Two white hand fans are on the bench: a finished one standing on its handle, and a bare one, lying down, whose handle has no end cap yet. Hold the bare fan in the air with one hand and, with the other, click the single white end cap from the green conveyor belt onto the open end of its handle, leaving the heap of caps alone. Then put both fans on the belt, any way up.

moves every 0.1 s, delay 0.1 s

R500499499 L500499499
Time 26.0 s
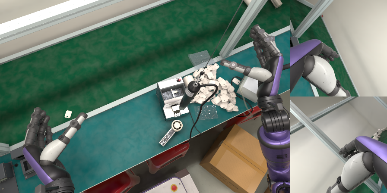C570 R607683379429499571569479569168t526482716i537682718m507683719r478684713l451681680e681783237 L425680302522514597594470484168t526518716i537318718m507317719r478316713l451319680e399761183

Li499500500m500503500
L501499499i496500500m500534497r500518502l500504502
Li493500499m501577474r501572489l503539511
Li492500499m503593433r503602448l510593492
Li494499499m503565426r504585407l513604443
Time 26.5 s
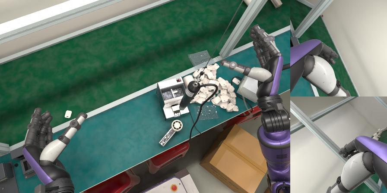C570 R607683379429499571569479569168t526482716i537682718m507683719r478684713l451681680e681783237 L425680302522514597594469483154t526519716i533318718m507359713r478346714l452332686e399761183

Lm503526449r503537421l509565421
Li499500500m501506481r501506460l502516440
Lm501502489l500499478
Lm500500492r501500497l500497492
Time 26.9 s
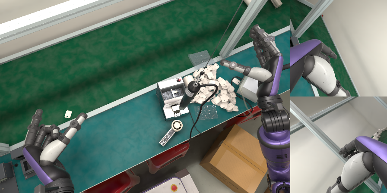C570 R607683379429499571569479569168t526482716i537682718m507683719r478684713l451681680e681783237 L425680302522514597594469484122t526519716i527317717m511424638r482430619l463434614e399761183

Ll501499495
Ll501500497
Ll501500498
hold
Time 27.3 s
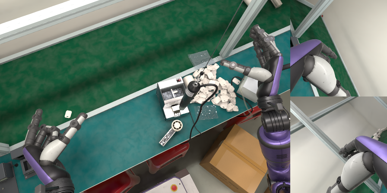C570 R607683379429499571569479569168t526482716i537682718m507683719r478684713l451681680e681783237 L425680302522514597594469484122t526519716i527317717m511424630r483430616l463432605e399761183

hold
Ri501500500r500492501l500499500
Ri503500500m502500500r500452497l502474510
Ri504500500m503500500r502398459l509421502
Rm503500500r504402415l513393459
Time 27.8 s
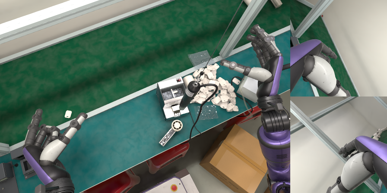C570 R607683379429499571569479569168t526482716i539682718m508683719r477649712l452663687e681783237 L425680302522514597594469484122t526519716i527317717m511424630r483430616l463432605e399761183

Rm502500500r508447411l510422420
Rr504490449l507473428
R501499499r500500485l501499469
Rr499500496l500503492
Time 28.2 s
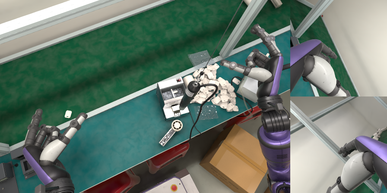C570 R607683379429499571569479569168t526481716i541682718m511683719r484570618l462567610e681783237 L425680302522514597594469484122t526519716i527317717m511424630r483430616l463432605e399761183

Rr499500498l501500497
hold
Rl501500497
hold
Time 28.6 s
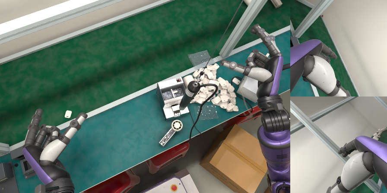C570 R607683379429499571569479569168t526481716i541682718m511683719r483570616l463567606e681783237 L425680302522514597594469484122t526519716i527317717m511424630r483430616l463432605e399761183

R500496498501499500500t500506502i501490501m500493500 L500500500500501501500t500494501i500514502
R498489496503497499500t500512502i501485501m500488500 L497504504501502503500t500488501i500519502
R495480494506494498500t500511501i500487500m500488500 L494509508501504506500t500488501i500516501
R491471490509491498500t500511500i500489500m500488500 L493514511502506509500t500487500i500512500
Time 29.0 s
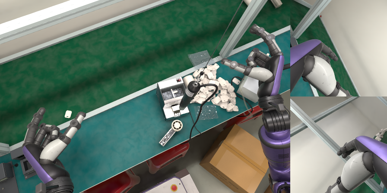C570 R606680378427497568567476571155t527491718i542669720m511674719r483570616l463568604e683783237 L425682304523515596594472482104t527509717i527334719m511424630r483430616l463432605e398761181

R489464486511488498500t500509499i500488500m500488500e533477513 L492516512503507512500t500487500i500513500e482506455
R487460481512488497500t500511500i500488500m500488500e538472515 L492518513503507513500t499487500i499513500e480503454
R487458477513488497500t500512500i500488500m500488500e535471516 L493518513502508514500t500487500i500512500
R486457473514488497500t500512500i500488500m500488500e529472516 L495518512502508514500t500488500i500512500
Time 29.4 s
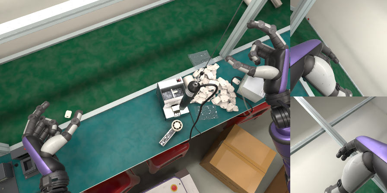C570 R599664371416491553552461576127t527503718i541654719m511659719r483570616l463568604e698772241 L422689310531518594595490471080t526493718i526350719m511424630r483430616l463432605e390762165

R486458472514489497500t500511500i500488500m500488500 L496516512502508514500t500489500i500512500
R487459470513490497500t500511500i500488500m501488500 L498515511502508513500t500489500i500512500
R487461468513490498500t500510500i500488500m500488500 L499514510502508513500t500489500i500512495
R486461467513490498500t500510500i500488500m500488500 L501513510501508514500t500489500i500512488
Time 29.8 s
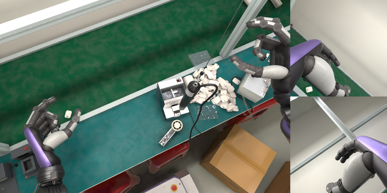C570 R592646358408487536537444574097t527518718i541639719m511643719r483570616l463568604e713759246 L421697316538524589590511458058t526479718i527366719m511424630r483430616l463432605e382759151

R486463466513490498500t500510500i500488500m500488500 L502513509501507514500t500490500i502512481
R486463464514491498500t500510500i500488500m500488500 L503512509501507514500t500490493i502511484
R486464463514491498500t500510500i500495500m500488500 L505512508500508514500t501490487i502509491
R485465462513491498500t500510500i500496500m500495500 L505511508499508514500t501491483i500503498e482478498
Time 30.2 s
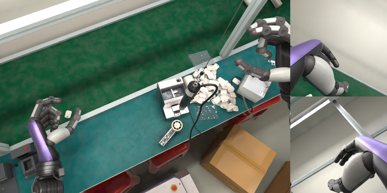C570 R585630343403486519524429566068t527531718i541623720m511627719r483570616l463568604e722746251 L423704321542532585580531448035t527464714i529383699m511424630r483430616l463432605e376753145

R484467461513491498500t500510500m500496500 L505510507499508514500t501491485i500503500e483477500
R484468460513492498500t500504499i500495499m500497499r500500499l500500499 L506510506499508514500t501491495i500502499r500500499e484477503
R483469460513492498500t500501500i500499500m500498500r499500500l500501500 L506509505499507514500t500495503i502509497m500500497r500499496l500500497e484477505
R482471459513492498500t500503500i500499500m500499500 L506509505499508514500t500503503i500501500m500500501r499500500l501500500e485476507
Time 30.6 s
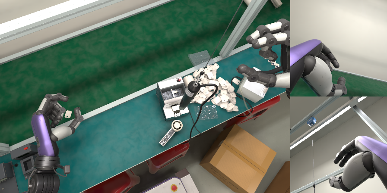C570 R577617326401488504512416553054t527540717i541619719m511621719r483570615l463568604e727733260 L425710325544543579564546439022t528453699i529386698m511424630r483430615l463432604e368743143

R482473459514493499500t500512498i499496499m500495499r500501496l501501497 L506509505498508514500t501500496r500500501l500500501e486474508
R482476460513494499500t500501500i500501500m501500500r501500500l501500500 L505508504498507513500t501498494m500499502r500500502e487473509
R482479462512494499500t499499500m500502500r500500501 L505506503498507512500e488474510
R482483466510495498500l500499502 L504506502498506511500t501497499e489476511
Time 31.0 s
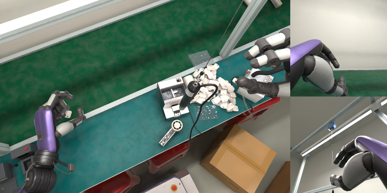C570 R568606308401492492504407536047t527546717i541618719m511619719r483570614l463569603e726721270 L428715327542554573547556431021t529452696i529386698m511424630r483430615l462432605e361732145

R482487470509496498500 L503505502498506510500t500498500e491478511
R483489471509496499500 L503504502498505509500e492479511
R482491473508497499500 L504503502498505509500e493479512
R481494475507498499500 L503504501498505509500
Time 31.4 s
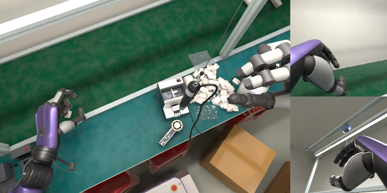C570 R559601295401497484499403522052t526543717i541620719m511621719r482570616l462568604e723711281 L429718329539562568532559426019t529450696i529386698m511424630r483430616l462432605e357723147

R481495475508498499500 L502503501498505509500
R479497476508498498500 L502503501497505509500
R477500478507498498500 L502503501497505508500
R477501478506499498500 L502502500498505508500
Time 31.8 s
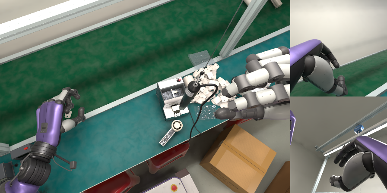C570 R549600285402503479495401511052t526543717i541621719m511621719r482570616l462568604e718704290 L430721329535570562518560422019t529450696i529386698m511424630r483430616l462432605e354713150

R475503479506500497500 L501503500498505509500
R473505480506500497500 L501502500497505510500
R472507482506500497500 L501502501497505509500
R471509485505501496500 L501503501497506509500
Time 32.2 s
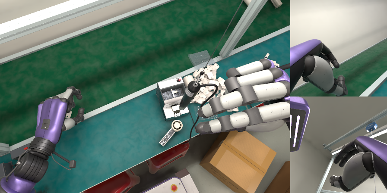C570 R539602277403508478491400502052t526543717i541621719m511621719r482570616l462568604e711696299 L430723330530576558506559420019t529450696i529386698m511424630r483430616l462432605e352704153

R470510486504502495500 L500503500496506509500
R469511486504503494500 L499501500497505510500
R469513489505504494500 L499501500497505510500
R469515492504504494500 L498502500496506509500
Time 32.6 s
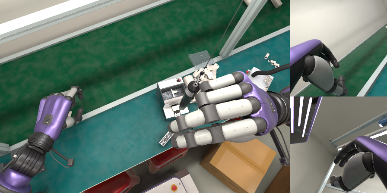C570 R523608271404518480483402495052t526543717i541621719m511621719r482570616l462568604e703686307 L430726330523583551489554417019t529450696i529386698m511424630r483430616l462432605e350694156

R470516493503504493500 L498501500496506509500e501473518
R480511495503503495500 L499499500497504506500
R494503496502502497500
R501500499
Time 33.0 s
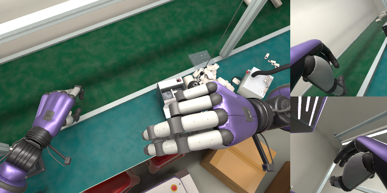C570 R512614269405526484476403491052t526543717i541621719m511621719r482570616l462568604e696676312 L428727330517587545477548415019t529450696i529386698m511424630r483430616l462432605e350684160

hold
hold
hold
R501498498
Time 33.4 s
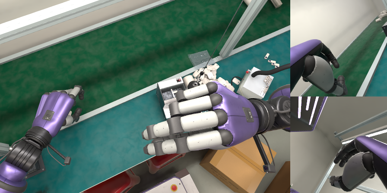C570 R512614269405527485475404491052t526543717i541621719m511621719r482570616l462568604e697674311 L428727330517587545478548415019t529450696i529386698m511424630r483430616l462432605e350684160

R501497497 L502498498
hold
hold
hold
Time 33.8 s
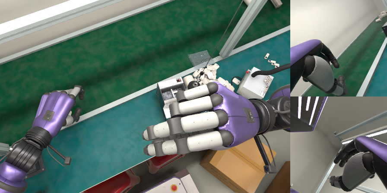C570 R512614269405527485474404491052t526543717i541621719m511621719r482570616l462568604e697673311 L428727330517587545478548415019t529450696i529386698m511424630r483430616l462432605e350684160

R496504503499502498500 L499504499502502502500
R490510508497504495500 L497508498503504504500
R486516510497505492500e496481501 L496511498504506505500
R485519512497506489500e497473500 L497510498505508507500
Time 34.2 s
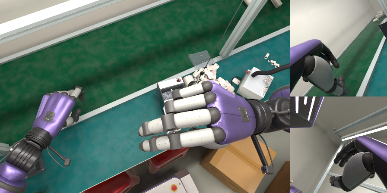C570 R509617272406531488470405495052t526543717i541621719m511622719r482570616l462568604e697670311 L427729330516587547472550418019t529450696i529386698m511424630r483430616l462432605e350684160

R487521512497508487500e497468499 L499509498504508509500
R488524511498509486500e496467499 L499508497503508510500e502495510
R490525509499509485500e493469500 L501506497501509511500e503486515
R492527507500509483500e489472502 L503505496499509512500e504479519
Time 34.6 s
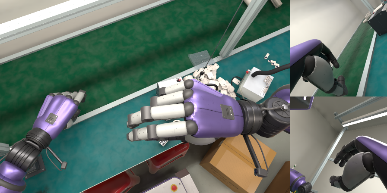C570 R503629278412547495453412504052t526543717i541621719m511622719r482570616l462568604e696659311 L426734330510586551455549426019t529450696i529386698m511424630r483430616l462432605e349682159

R495528506501509482500 L503501498498509513500
R498528503501509482500 L502501498496509514500
R500528502502510483500 L501500499494509513500
R502530502502510483500 L500499499492509512500
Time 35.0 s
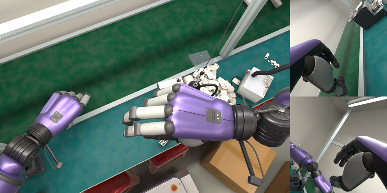C570 R502643281426567505434426512052t526543717i541621719m511622719r482570616l462568604e693646311 L426736329499588548435536433019t529450696i529386698m511424630r483430616l462432605e350673163

R504531502503509483500e480474503 L497499500492510510500
R504532501503509482500e477472504 L495499501491511509500
R505534500503509482500e473474505 L493499503491511508500
R506536500503510483500e468476506 L491499504490511506500
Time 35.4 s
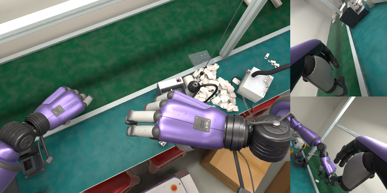C570 R505658283445582515420443520052t526543717i541621719m511622719r482570616l462568604e686634311 L424736329492592538421517442019t529450696i529386698m511424630r483430616l462432605e353668172

R506538501504510483500e464477507 L489501504490512504500
R505539500504510483500e460476507 L487501505490512503500
R505541499504510483500e456478508 L485502505490512502500
R506544499504510484500e451480507 L485501505490512502500
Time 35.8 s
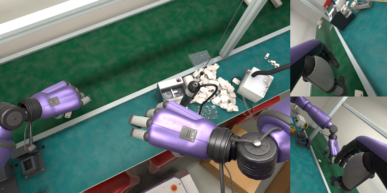C570 R509676285468592525413461531052t526543717i541621719m511622719r482570616l462568604e673623312 L418737330494596526410506458019t529450696i529386698m511424630r483430616l462432605e358668184

R506546498504510484500e445483507 L485501505490512502500
R506547498504511484500e440484506 L485502504491513502500
R506548497505511484500e435486505 L485503503491513501500
R507549497505511484500e432492504 L485503501491513502500
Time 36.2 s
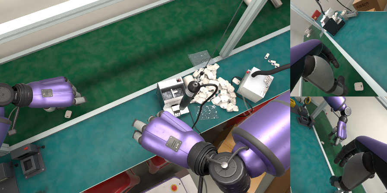C570 R513697286493595532413479544052t526543717i541621719m511622719r482570616l462568604e652614313 L412737332499599515402502479019t529450696i529386698m511424630r483430616l462432605e366669198

R508550497505511484500e429497503 L485504500492513502500
R508550497505511485500e428502501 L486506499492514503500
R507548497506510486500e430508500 L488507497493513504500
R507545497506509487500e435513499 L491508495494512505500
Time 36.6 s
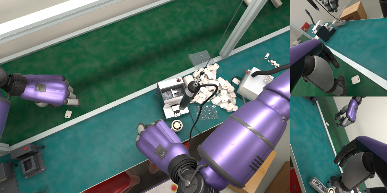C570 R518718286519591537419493558052t526543717i541621719m511622719r482570616l462568604e623609313 L406739332504600506400504501019t529450696i529386698m511424630r483430616l462432605e378669214

R507536497505507490500e449515498 L494507494495510505500
R504524497504505493500e466512500 L497505495496507504500
R503513497 L499504495497503504500
R501505497501500499500
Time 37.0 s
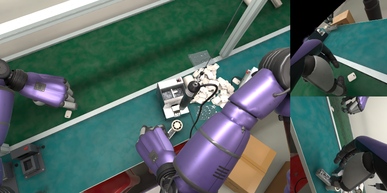C570 R522732286534585539425500566052t526543717i541621719m511622719r482570616l462568604e600612310 L403741330503600501401503515019t529450696i529386698m511424630r483430616l462432605e388669224

R500501498500500500500
L501500497499500502500
hold
L501500497
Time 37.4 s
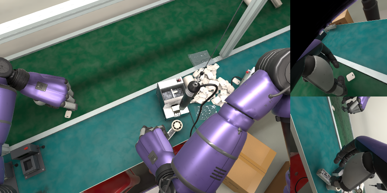C570 R522732286535585540425500566052t526543717i541621719m511622719r482570616l462568604e598613310 L403741330500600500401500515019t529450696i529386698m511424630r483430616l462432605e390669225

hold
hold
L500500498
hold
hold
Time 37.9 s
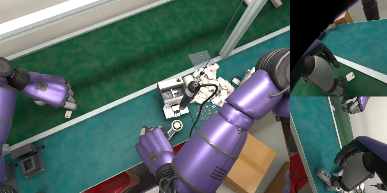C570 R522732286535585540425500566052t526543717i541621719m511622719r482570616l462568604e598613310 L403742330500600499401500515019t529450696i529386698m511424630r483430616l462432605e390669226

hold
Re503500501
Re502489494
Re502481489
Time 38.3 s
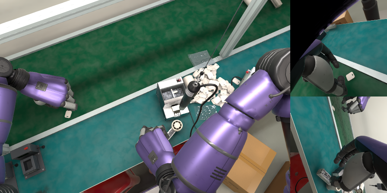C570 R522733286535585540425500566052t526543717i541621719m511622719r482570616l462568604e598612310 L403742330500600499401500515019t529450696i529386698m511424630r483430616l462432605e390669226

Re501480487
Re501480486
R500498498e501480486 L502499497
Re501481485
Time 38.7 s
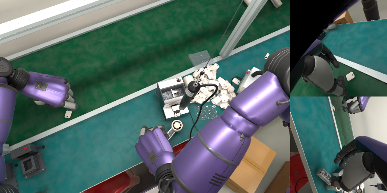C570 R522733286535585540425500566052t526543717i541621719m511622719r482570616l462568604e596601302 L402742330500600499401500515019t529450696i529386698m511424630r483430616l462432605e391669226

Re501484487
hold
hold
hold
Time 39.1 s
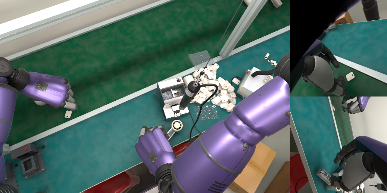C570 R522732286535585540425500566052t526543717i541621719m511622719r482570616l462568604e595592294 L403742330500600499401500515019t529450696i529386698m511424630r483430616l462432605e390669226

L501499497
hold
hold
R502502499 L501506496
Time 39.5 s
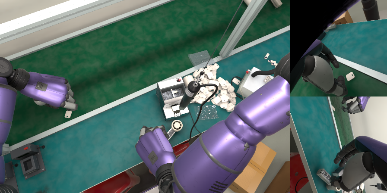C570 R522732286535585540425500566052t526543717i541621719m511622719r482570616l462568604e596593295 L402742330500600499401500515019t529450696i529386698m511424630r483430616l462432605e390669225

R503506500 L501514494
R504510501e498510508 L501522493
R504511501e498512510 L501524492
R505512501e501523519 L501523493
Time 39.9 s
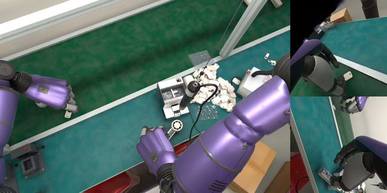C570 R523735287535585540425500566052t526543717i541621719m511622719r482570616l462568604e595594295 L402747329499600499401499515019t529450696i529386698m511424630r483430616l462432605e388672224

R506512501e504533527 L501522494
R505512502e503528522 L500519496
R504510501e501518513 L500515497
R503506499 L501510496
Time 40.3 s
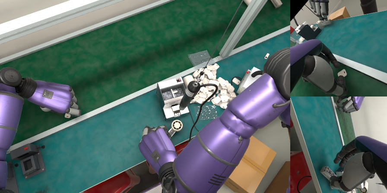C570 R525741288534585539425500566052t526543717i541621719m511622719r482570616l462568604e595602302 L402758327499600499401500515019t529450696i529386698m511424630r483430616l462432605e386677222

R503504499 L502509497
R501502499 L501505498
hold
hold
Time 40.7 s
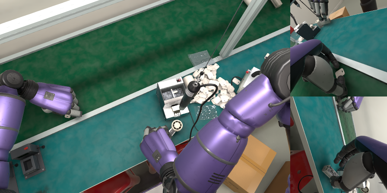C570 R526743288535585540425500566052t526543717i541621719m511622719r482570616l462568604e594603303 L403761327500600499401500515019t529450696i530386697m511424630r483430616l462432605e386679222

R500500499
hold
hold
hold
Li499499502
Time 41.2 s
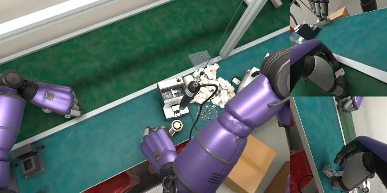C570 R526743288535585540425500566052t526543717i541621719m511622719r482570616l462568604e594604303 L403761327501600499401501515019t529450696i529386697m511424630r483430616l462432605e386679222

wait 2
R501503501t500504500i500495500m500496500e504513511 Lt500495500i500504501
R503506502e507521517
R504508503m500496500e508525519 Lt500495499i500505500
R504508503i500499500m500499500r500500499l501500499e508524517 Li501505500
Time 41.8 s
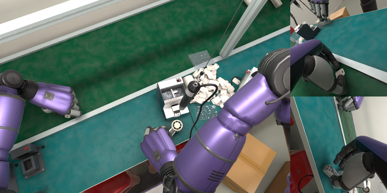C570 R527745289535585539425500566044t526547717i541616719m511618719r482570616l462568604e594607305 L403761327501600499401501515014t529446696i529388698m511424630r483430616l462432605e386679222

R503507503t501504500i500499500m500499500r500501495l501501496e506519513 Lt500498500i500505500
R504508502t500499500r500501500l501500500e505515510 Lt500503500
R504508503t500502500i500498500m500498500r500500499l500500499e506517511 Li500505500
R503508503t500499500i500501500m500499500r500500503l500499502e509522515 Li501505500
